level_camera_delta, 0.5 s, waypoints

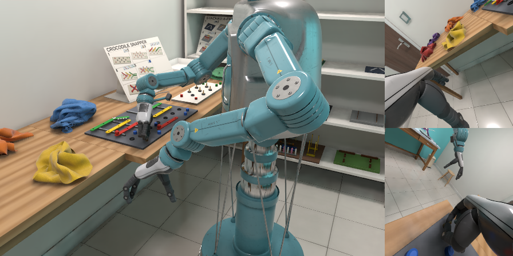R -176 551 1120, -1 99 -10, -12 -10 -99, 0, tips 17 36 106, 19 53 108, 6 44 71. L -113 541 743, 0 100 0, 100 0 -7, 96, tips 15 12 123, 21 -106 124, 4 -106 125. Base. Camera 569, 0 41 91, 100 0 0

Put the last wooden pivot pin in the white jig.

R514455545500497501500t500503499i500497499m500500496 L500500500 B500500500
